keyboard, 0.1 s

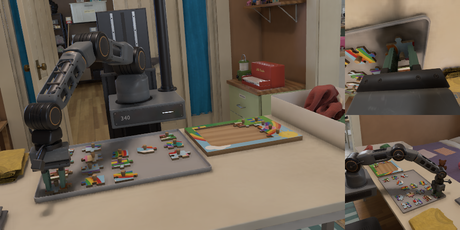R -355 401 882, -1 100 1, -97 -1 -23, 27. Base. Camera 424, -2 26 96, 100 9 0

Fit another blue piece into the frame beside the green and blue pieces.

> x25
